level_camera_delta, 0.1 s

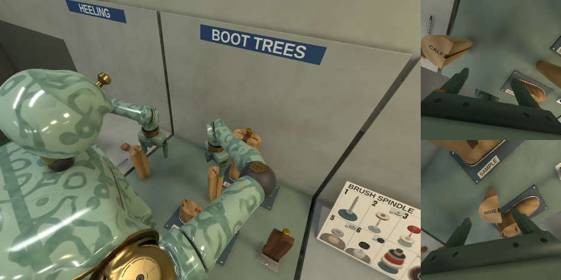R 43 672 565, 0 100 1, 54 1 -84, 90. L -231 668 635, 0 100 -1, 96 0 -28, 94. Base. Camera 917, 2 67 74, 100 -3 0

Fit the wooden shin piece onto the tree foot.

R496506508501500500500 L446497533500528500500 B500500500
